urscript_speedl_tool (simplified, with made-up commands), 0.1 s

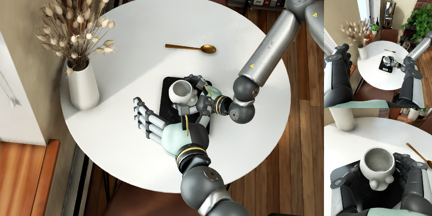R 118 1379 829, -68 50 54, 53 -18 83, 76, tips 0 -48 145, 23 42 147, 0 46 147, -23 39 147. L 54 908 513, -19 38 91, 98 4 19, 126, tips 0 76 145, 23 -74 147, 0 -74 147, -23 -74 147. Camera 2203, 3 87 49, 100 -3 0

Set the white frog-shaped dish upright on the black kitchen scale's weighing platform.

right: speedl(in_tool([-0.051, 0.011, -0.006, 0.00, 0.00, 0.00]), a=5)
right: rq_move(131)
right: set_thumb([0.000, 0.000, 0.000])
right: set_index([0.000, 0.000, 0.000])
right: set_middle([0.000, 0.000, 0.000])
right: set_ring([0.000, 0.000, 0.000])
left: speedl(in_tool([0.000, 0.000, 0.000, 0.00, 0.00, 0.00]), a=5)
left: rq_move(0)
left: set_thumb([0.000, 0.000, 0.000])
left: set_index([0.000, 0.000, 0.000])
left: set_middle([0.000, 0.000, 0.000])
left: set_ring([0.000, 0.000, 0.000])
